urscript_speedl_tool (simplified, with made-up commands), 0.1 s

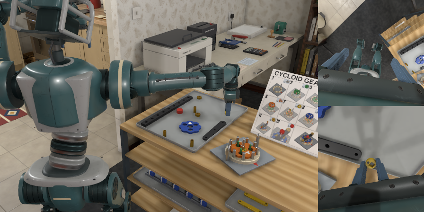R 319 729 1294, 1 100 -1, 12 1 99, 25. L -375 409 1347, 0 100 0, 100 0 -2, 110. Base. Camera 780, -1 47 88, 100 1 0

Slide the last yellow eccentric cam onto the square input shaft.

right: speedl(in_tool([-0.079, -0.250, -0.079, 0.01, 0.03, 1.57]), a=5)
right: rq_move(255)
left: speedl(in_tool([0.000, 0.000, 0.000, 0.00, 0.00, 0.00]), a=5)
left: rq_move(0)
set_base([0.000, 0.000, 0.00])
